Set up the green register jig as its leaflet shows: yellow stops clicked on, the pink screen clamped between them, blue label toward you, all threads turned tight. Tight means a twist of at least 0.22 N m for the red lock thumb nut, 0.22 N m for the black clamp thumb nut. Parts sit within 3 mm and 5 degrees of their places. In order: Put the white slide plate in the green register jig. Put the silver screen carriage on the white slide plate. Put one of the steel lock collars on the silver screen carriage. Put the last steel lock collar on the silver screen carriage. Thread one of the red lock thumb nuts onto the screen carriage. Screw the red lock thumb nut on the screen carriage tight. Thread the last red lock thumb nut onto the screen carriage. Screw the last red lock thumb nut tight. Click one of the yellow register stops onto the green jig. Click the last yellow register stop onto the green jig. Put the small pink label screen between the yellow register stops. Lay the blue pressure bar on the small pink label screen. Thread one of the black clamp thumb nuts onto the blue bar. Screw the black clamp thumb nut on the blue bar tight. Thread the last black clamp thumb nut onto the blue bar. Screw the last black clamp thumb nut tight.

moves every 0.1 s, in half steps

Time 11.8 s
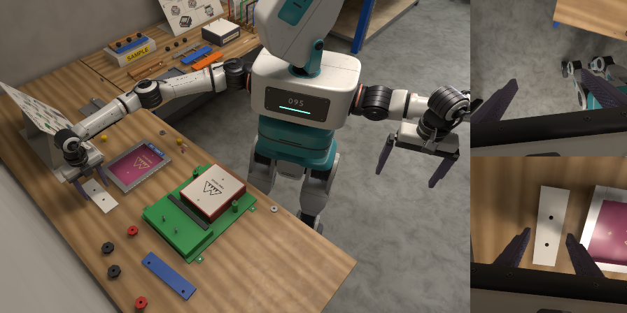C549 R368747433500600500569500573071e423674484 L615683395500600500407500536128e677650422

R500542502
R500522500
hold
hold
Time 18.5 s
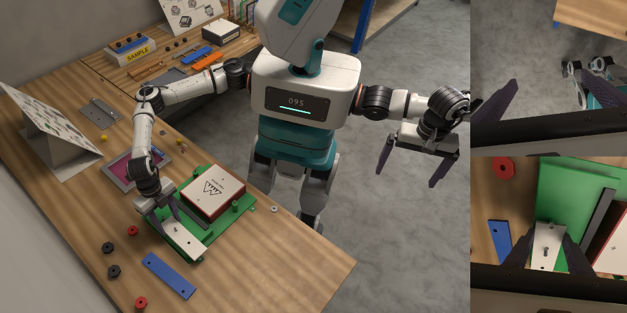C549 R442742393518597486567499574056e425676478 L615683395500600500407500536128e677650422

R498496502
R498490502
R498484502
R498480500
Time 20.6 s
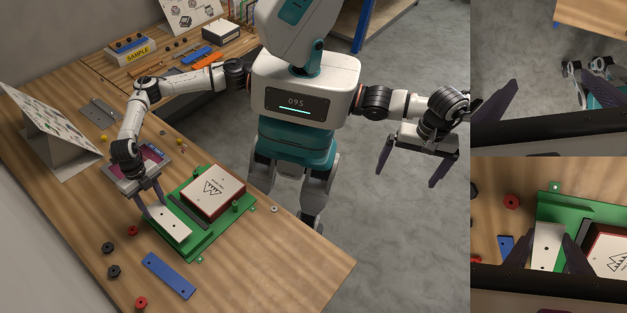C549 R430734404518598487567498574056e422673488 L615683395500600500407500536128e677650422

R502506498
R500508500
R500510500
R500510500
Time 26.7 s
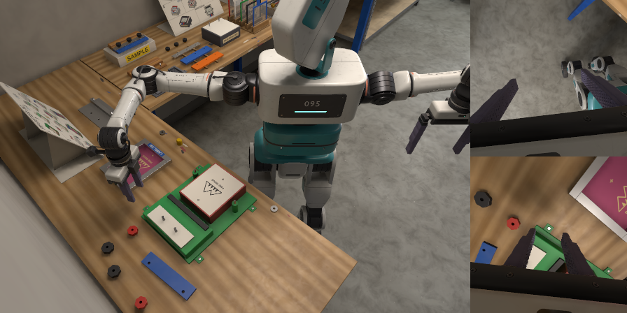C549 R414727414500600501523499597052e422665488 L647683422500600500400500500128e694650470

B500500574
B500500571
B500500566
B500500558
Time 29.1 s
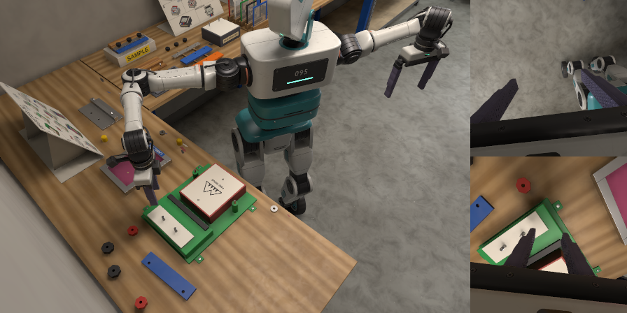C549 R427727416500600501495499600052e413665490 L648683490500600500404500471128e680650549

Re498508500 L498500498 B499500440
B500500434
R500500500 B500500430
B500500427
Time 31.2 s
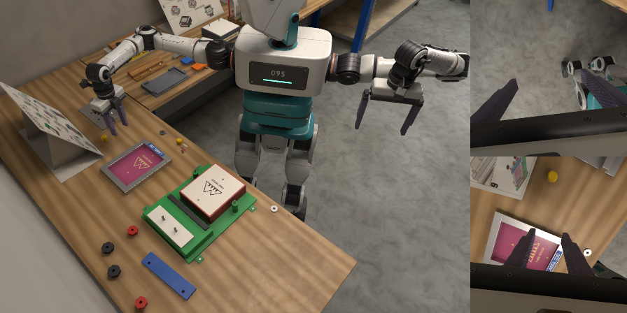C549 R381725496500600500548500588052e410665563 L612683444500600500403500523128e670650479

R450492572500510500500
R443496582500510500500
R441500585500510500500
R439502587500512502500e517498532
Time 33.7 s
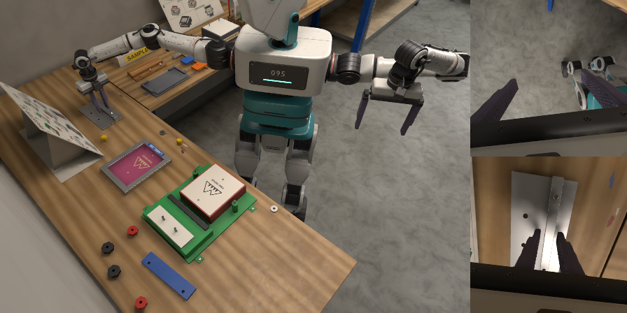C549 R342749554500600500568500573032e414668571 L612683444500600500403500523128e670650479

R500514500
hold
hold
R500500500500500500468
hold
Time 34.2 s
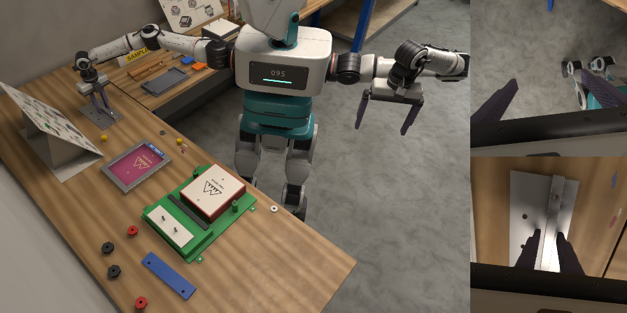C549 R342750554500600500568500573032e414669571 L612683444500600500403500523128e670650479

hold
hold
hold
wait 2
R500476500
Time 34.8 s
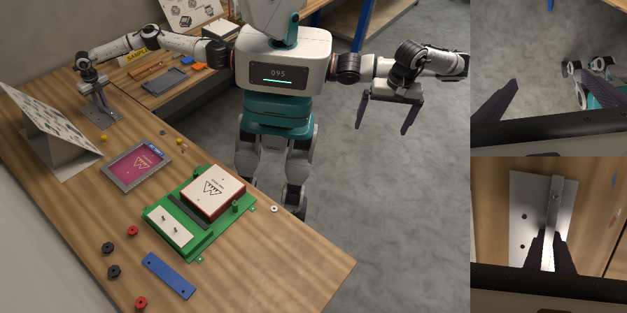C549 R342750554500600500568500573018e414669571 L612683444500600500403500523128e670650479

R500448498
R507418493498500500500
R513398483
R527402464
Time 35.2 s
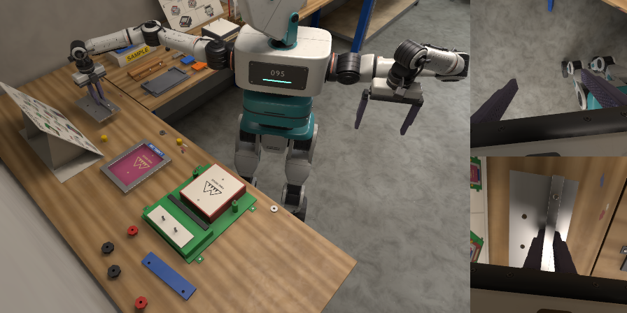C549 R343735552500600500568500573018e415665574 L612683444500600500403500523128e670650479

R541422443e512492519
R554448426
R561468415
R566484411
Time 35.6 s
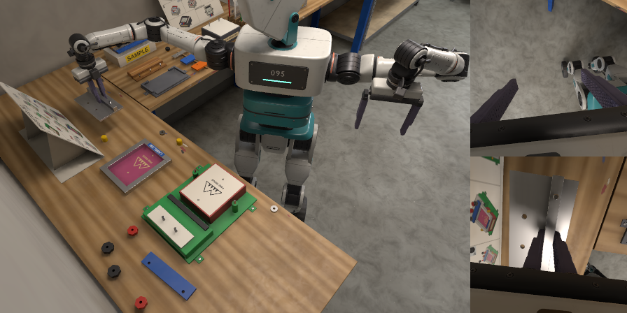C549 R354723537500600500568500573018e418663577 L612683444500600500403500523128e670650479

R566492409
R566496409
R568496409e488506481
R568496409e482512472
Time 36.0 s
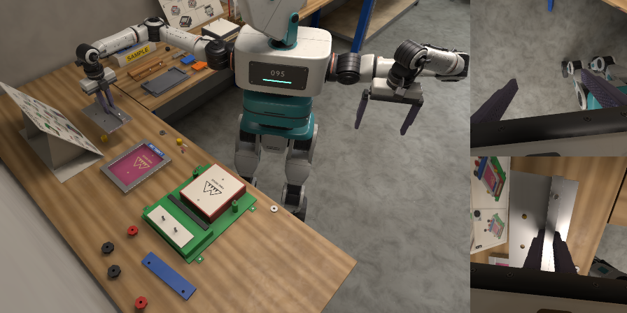C549 R368723518500600501568500573018e416663575 L612683444500600500403500523128e670650479

R566494409
R566494411
R566496411
R566494411
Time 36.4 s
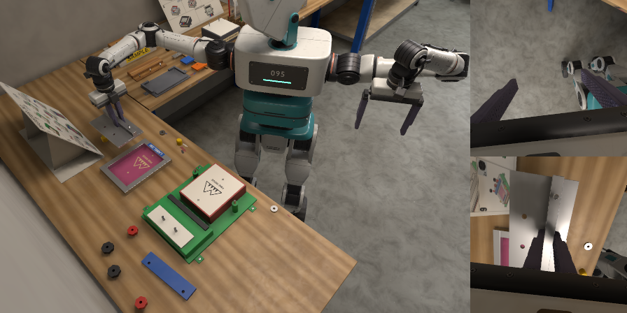C549 R382723498500600500568500573018e412664567 L612683444500600500403500523128e670650479

R566494411
R566494411
R566494411498500500500
R564494411
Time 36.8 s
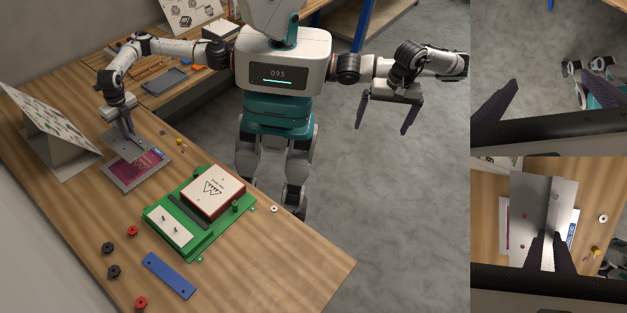C549 R397722478500600500568500573018e407666552 L612683444500600500403500523128e670650479

R566494411
R565494413
R565494413498500500500e495506413
R564494411e503504410
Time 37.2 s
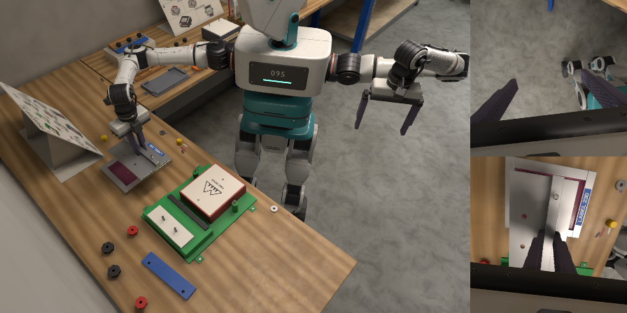C549 R411722459500600501568499573018e405669532 L612683444500600500403500523128e670650479

R564494411e510504406
R565496413e516504409
R566494411e524500408
R566492411
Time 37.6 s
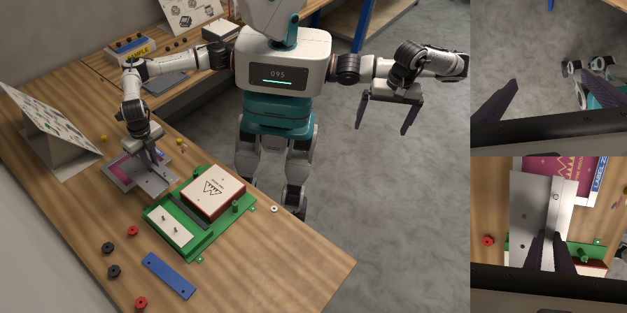C549 R425722439500600501569499573018e408670510 L612683444500600500403500523128e670650479

R565492413
R565494413498500500500
R563494413
R563496413
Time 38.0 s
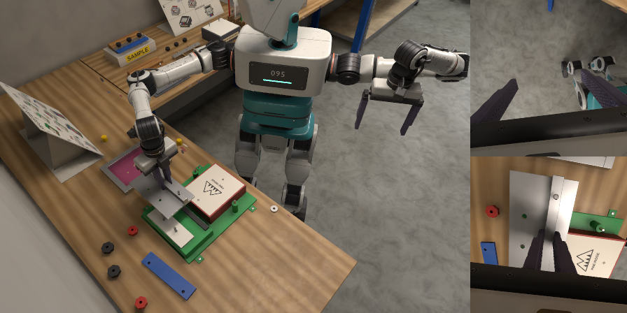C549 R439722419501600501569499573018e418670490 L612683444500600500403500523128e670650479

R561502415
R550522432
R534538455
R514532477
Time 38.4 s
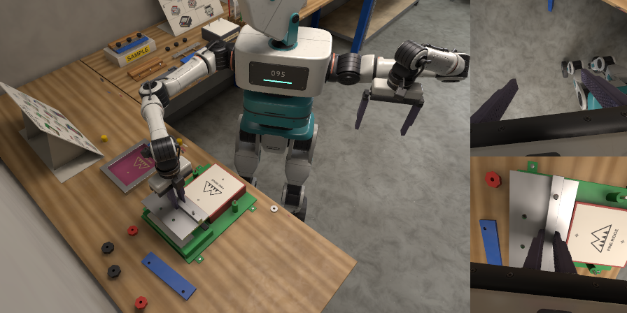C549 R451728404501600501569499573018e431671476 L613683444500600500403500523128e670650479

R503512492
R498500502
hold
hold
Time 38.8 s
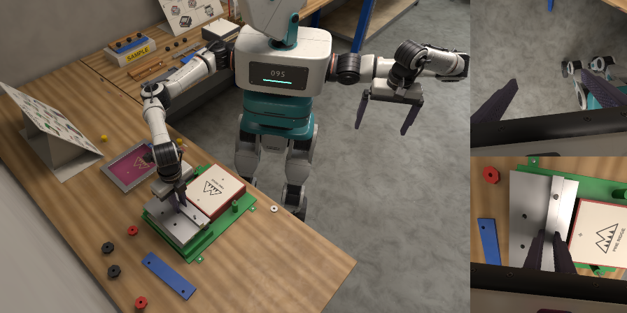C549 R451730404501600500569499573018e431672476 L612683444500600500403500523128e670650479

R500496500
hold
R498496498498502502500
R496498496498502504500
R496502498
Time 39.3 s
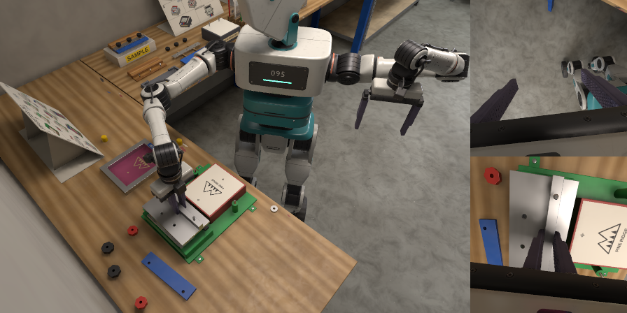C549 R450731403499600499569501572018e431672476 L612683444500600500403500523128e670650479

R500504500
R500506500
R500506500
R500506500
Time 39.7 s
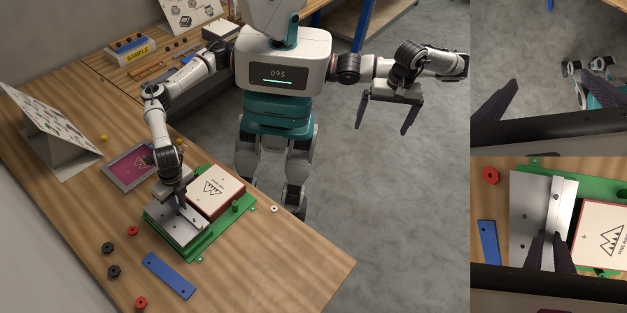C549 R450733403499600499569501572018e431673476 L612683444500600500403500523128e670650479

R500506500
R500506502
R500506502
R500504500
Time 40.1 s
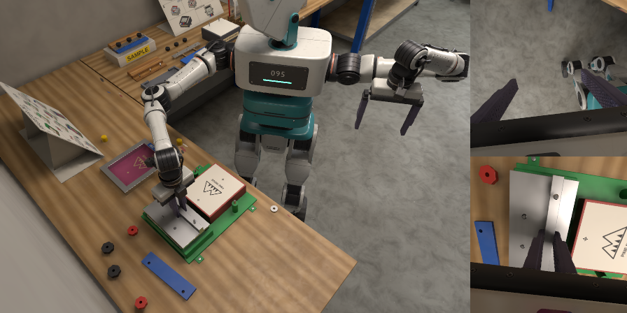C549 R450736403499600499569501572018e431674476 L612683444500600500403500523128e670650479

R500504500
R502506500
R502506500
R500504500
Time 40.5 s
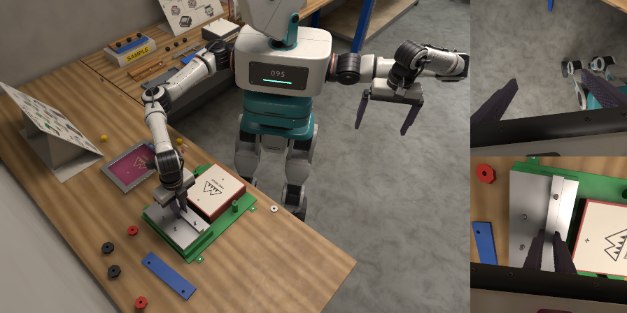C549 R450738403499600499569501572018e431675476 L612683444500600500403500523128e670650479

R500500500
hold
hold
R500502500500500500513
hold
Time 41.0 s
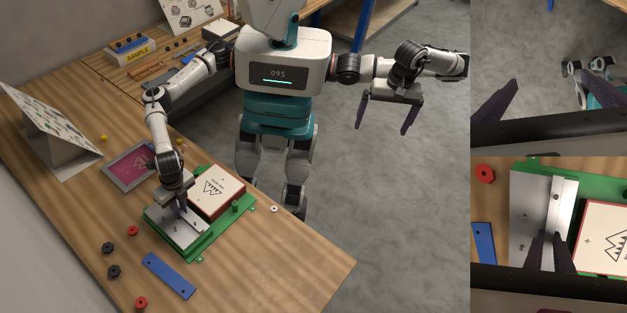C549 R450738403500600500569500572018e432675476 L612683444500600500403500523128e670650479

hold
hold
hold
hold
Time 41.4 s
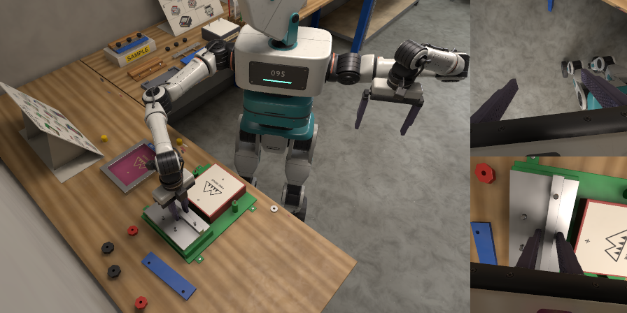C549 R450738403499600500569501572031e432675476 L612683444500600500403500523128e670650479

R500488500
R500464500
R497446518500500500504
R486442551
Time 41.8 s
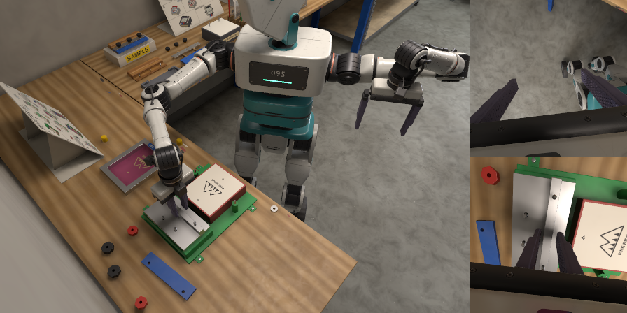C549 R450732404499600500569501572031e430673477 L613683444500600500403500523128e670650479

R473456578500500500509
R468478594
R467494604502500498505
R469500606
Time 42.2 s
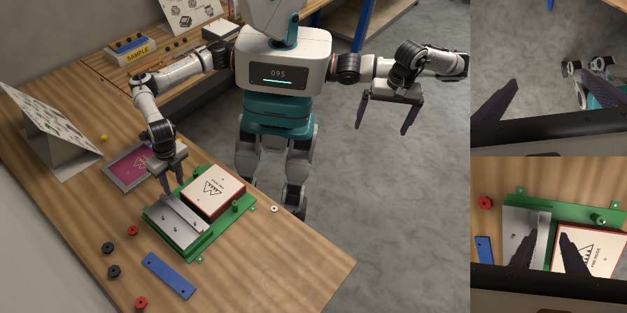C549 R444725424499600499569502572045e416672493 L612683444500600500403500523128e670650479

R469500606502500498505
R467500606
R467502608502500498505
R467502608
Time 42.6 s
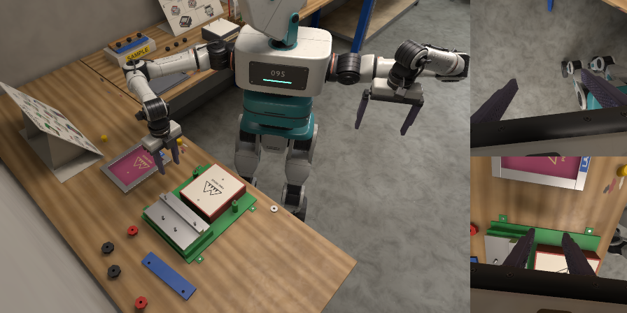C549 R437725447500600498569502572055e407672516 L612683444500600500403500523128e670650479

R467502606
R469502606
R467502606
R467502606
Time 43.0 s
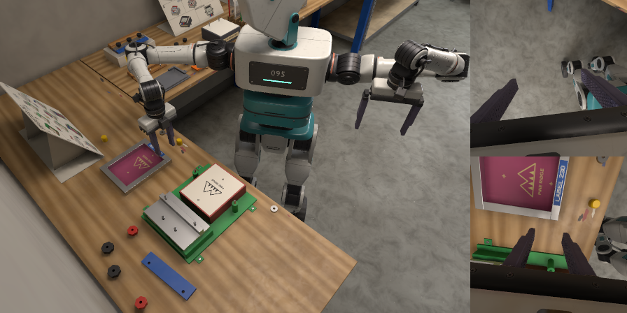C549 R430726470500600498569501572055e405668542 L612683444500600500403500523128e670650479

R467504606
R469508604e533482613
R469514604e547484614
R467518602502500500500e555484609
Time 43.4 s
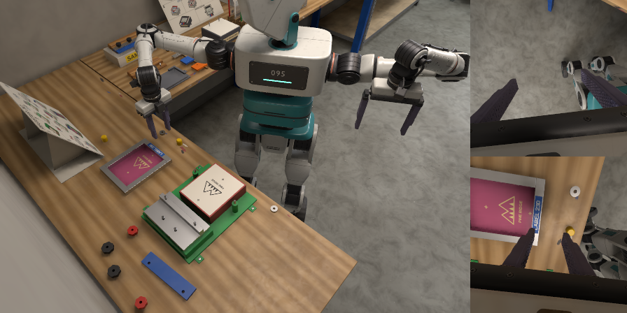C549 R423728493500600498569501572055e413664569 L612683444500600500403500523128e670650479

R468526600
R470538592
R478550574
R488552545
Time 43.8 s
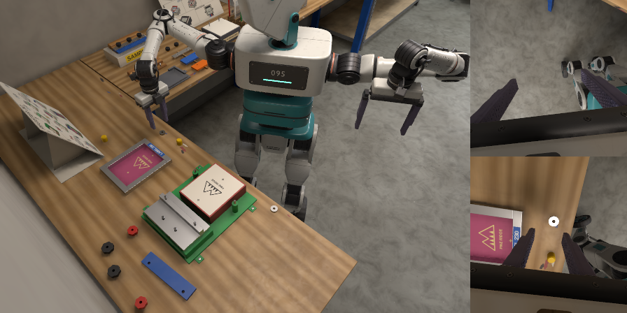C549 R417736513500600499569501572055e426660588 L613683444500600500403500523128e670650479

R494540520
R496518506
hold
hold
hold
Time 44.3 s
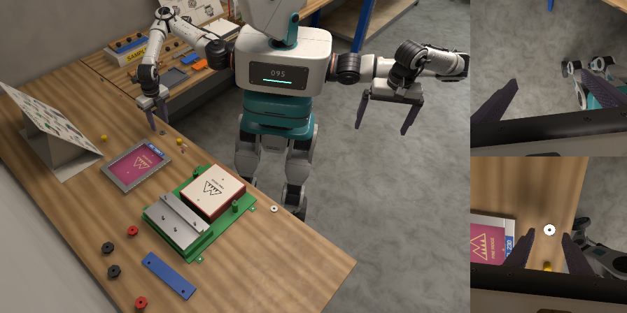C549 R416741516500600500569500572055e428659589 L612683444500600500403500523128e670650479

hold
R502526502500500500487
R502552504e493506491
R502554502500498498500e489508489
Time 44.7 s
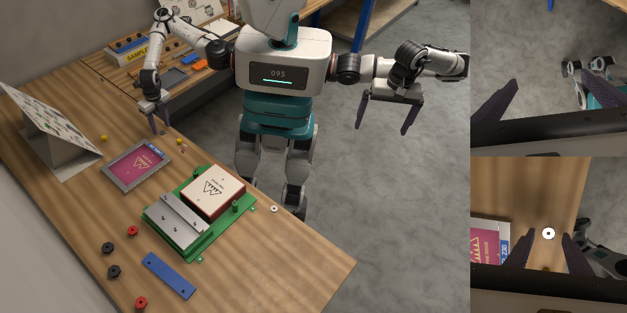C549 R416748516500600500569500573055e427659588 L612683444500600500403500523128e670650479

R500540500e491506491
R500522500500500500500
hold
hold
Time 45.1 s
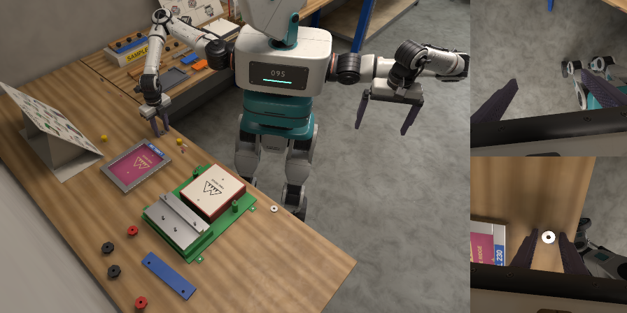C549 R416752516501600500568500573042e425660586 L612683444500600500403500523128e670650479

R500500500500500500460
R500500500500500500460
R500500500500500500477
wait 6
R500476500
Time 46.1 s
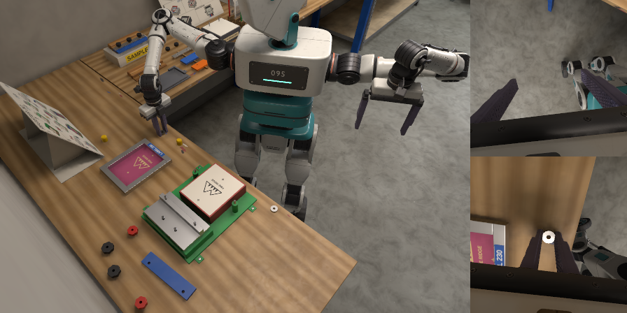C549 R416752516501600500568500573023e425660586 L612683444500600500403500523128e670650479

R500450500
R502428494
R503416482e498504498
R507416460e476512476
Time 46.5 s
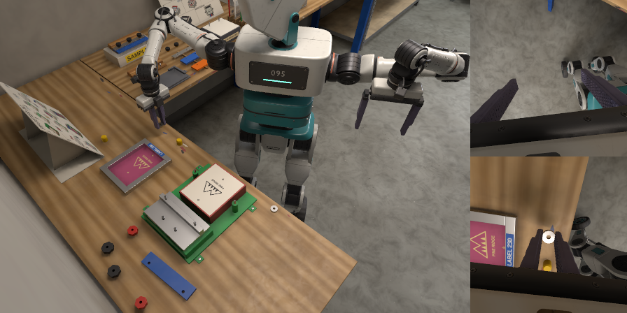C549 R416738514500600500568500573023e427659588 L613683444500600500403500523128e670650479

R511426439e454514450
R513448419e438512421
R516470403e432518398
R519488395
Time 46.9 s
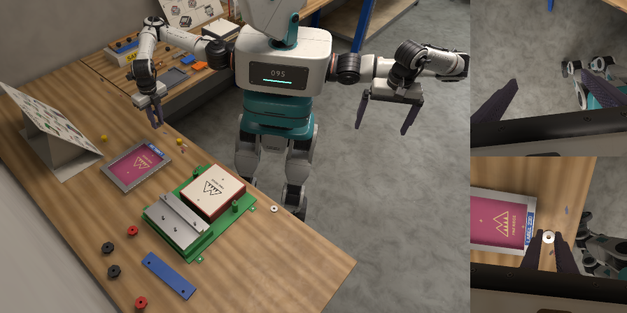C549 R419725498501600500568499573023e415663572 L613683444500600500403500523128e670650479

R519496395
R519500397
R517500397498500502500
R519500397
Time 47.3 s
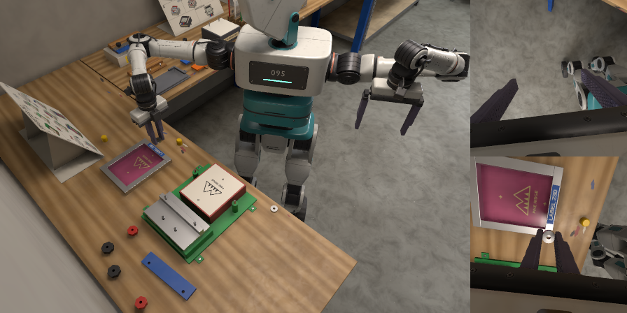C549 R423725475501600501569499573023e406667547 L612683444500600500403500523128e670650479

R519500395
R519500395
R517500397
R517500397
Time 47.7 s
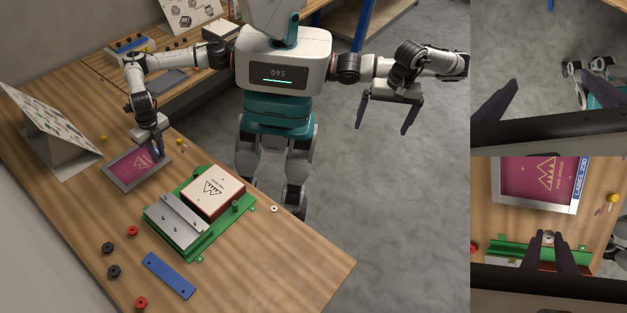C549 R427725452501600501569499573023e406671522 L612683444500600500403500523128e670650479

R517500397
R517500397498500502500
R517500397
R517500397
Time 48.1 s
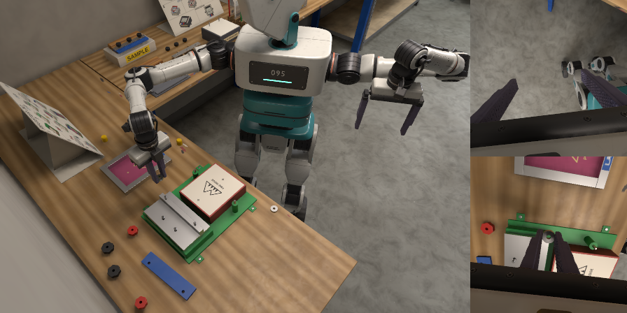C549 R431725429501600501569499573023e413673500 L612683444500600500403500523128e670650479

R515500397
R515502397
R514508401
R511526421
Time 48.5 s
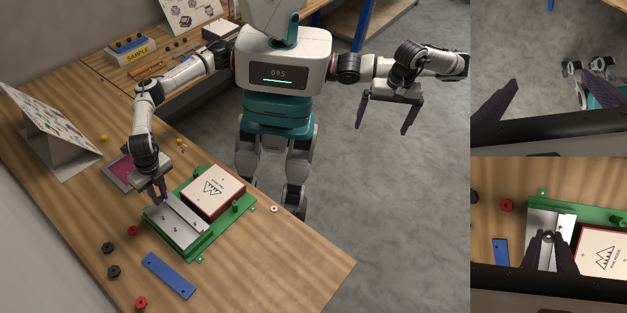C549 R435726407501600502569498573023e427671479 L612683444500600500403500523128e670650479

R505540444
R500534472
R497520492
hold
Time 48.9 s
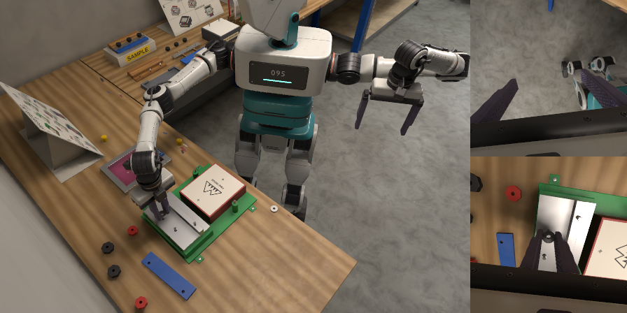C549 R436733399500600500569500573023e434673474 L612683444500600500403500523128e670650479

hold
hold
hold
R500502500
R498504500
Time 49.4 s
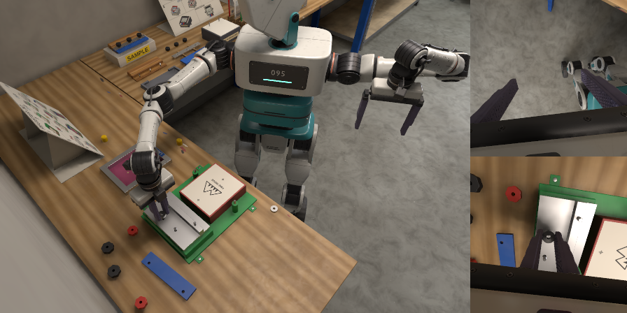C549 R436733399500600500569500573023e433673474 L612683444500600500403500523128e670650479

R498508500
R500510500
R500510500
R500510500
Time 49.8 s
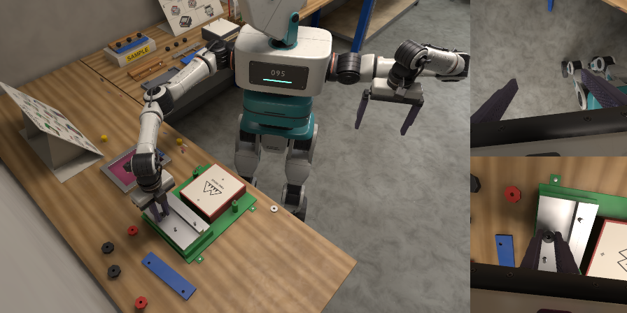C549 R436735399500600500569500573023e433674474 L612683444500600500403500523128e670650479

R500512500
R500512500
R500510500
R500510500
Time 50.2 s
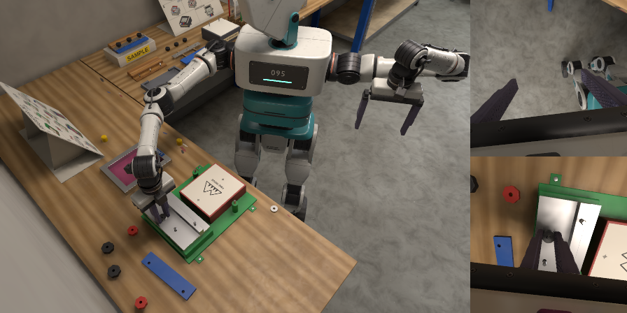C549 R436737399500600500569500573023e433675474 L612683444500600500403500523128e670650479

R500508500
hold
hold
R500502500500500500517
hold
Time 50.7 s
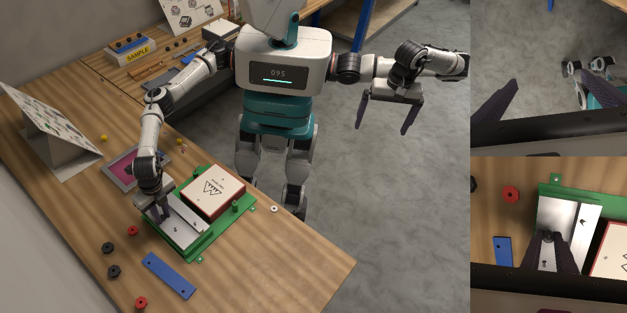C549 R436738399500600500569500573023e433675474 L612683444500600500403500523128e670650479

hold
hold
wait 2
R502492500
R504468502
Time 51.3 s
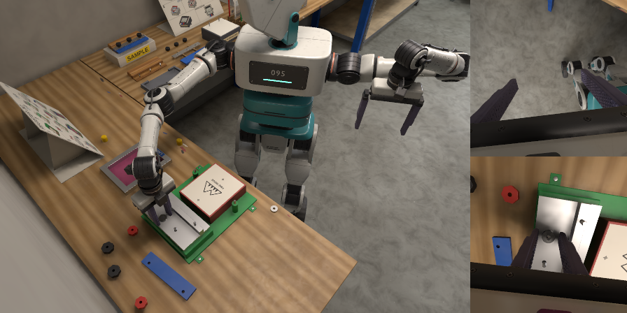C549 R436738399500600500569500573040e433675474 L612683444500600500403500523128e670650479

R513448513500504500504
R535444539500510500500
R555454561500514500508
R568476574500514500500e456498545
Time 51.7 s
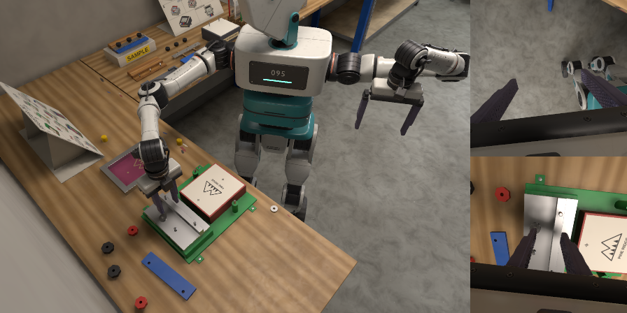C549 R443727407500600499573501568048e427672480 L612683444500600500403500523128e670650479

R574494580502516500505
R577500583502516498500
R577502583502516498503
R577502583502516498500
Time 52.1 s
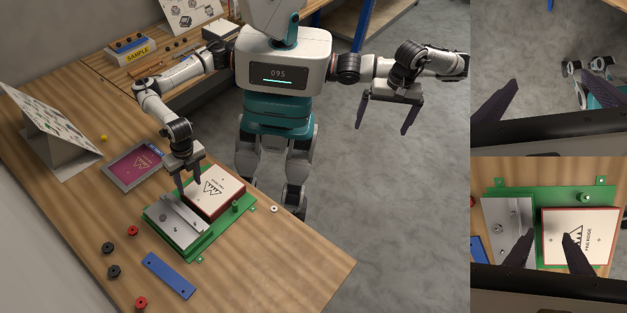C549 R459726424499600499581502559056e421674487 L612683444500600500403500523128e670650479

R577502583502516498500
R577502583502516498500
R577502583502516498500e500488498
R579504583504516498500e505482490
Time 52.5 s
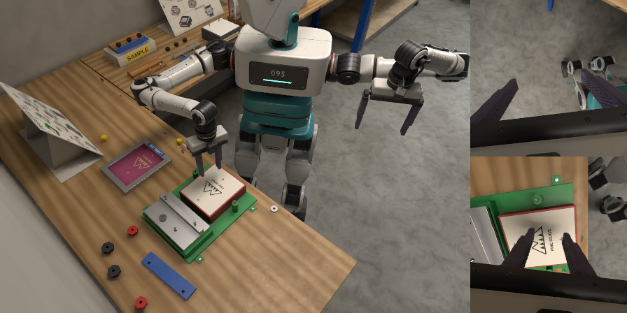C549 R476726442499600498587502549056e419674489 L612683444500600500403500523128e670650479

R578504581502516498500
R578506581502516498500
R570510576502514498500
R555512559502510498500
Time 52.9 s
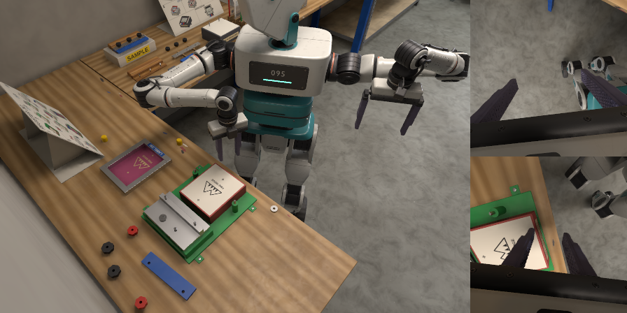C549 R493728460499600499592502539056e423674484 L612683444500600500403500523128e670650479

R539514539
R519508518502502498500
hold
R500500500
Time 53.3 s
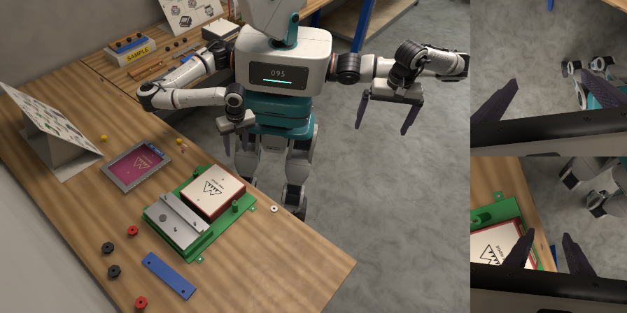C549 R498729465499600500593501536056e426675481 L612683444500600500403500523128e670650479

hold
B502500501
B512500505
B527500512
